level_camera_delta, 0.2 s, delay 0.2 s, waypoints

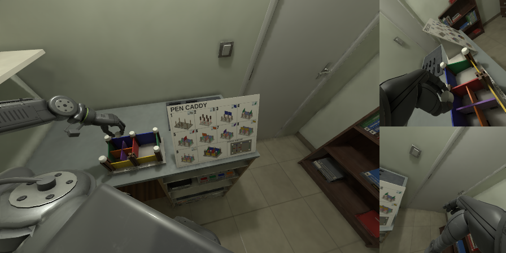R 429 113 254, 0 100 0, 39 0 92, 81, tips 13 -11 103, 18 89 104, 3 90 105, -10 90 102, -24 88 86. L -316 437 343, -1 100 1, -86 0 -52, 18, tips 13 -22 105, 20 -53 106, 5 -52 105, -8 -36 47, -18 -35 43. Base. Head 23 49. Camera 599, 0 75 66, 100 0 0

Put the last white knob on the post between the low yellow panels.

R500500500500500500500t500500500i500500500m500500500r500500500 L560506430499534499485t501480494i499513496m500506498r500500500l500501501 B500500501
